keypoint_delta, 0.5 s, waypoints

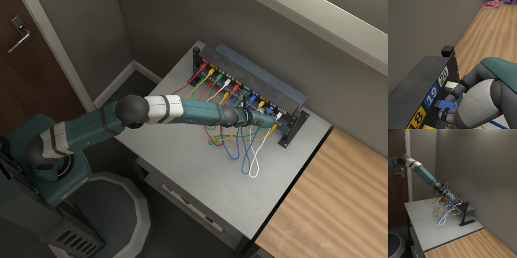R 268 1469 684, 36 66 66, 82 12 -56, 1, tips 14 35 124, 16 59 125, 7 45 63. Base. Camera 2480, -1 92 38, 100 1 0

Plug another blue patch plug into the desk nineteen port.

R500500501503501498496500503t503516494i503483494m500500500 B500500500
